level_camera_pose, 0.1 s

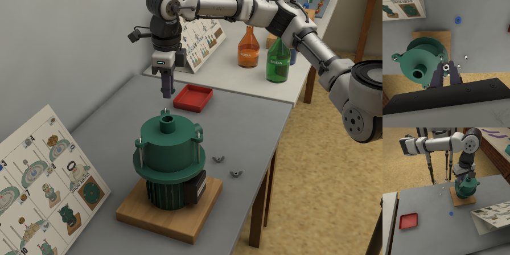R -64 539 937, -1 100 1, 18 -1 98, 14. Base. Camera 845, -1 57 82, 100 1 0
R484635484499600501518499598014 B500500500

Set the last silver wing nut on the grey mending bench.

R490635497499600501518499598000
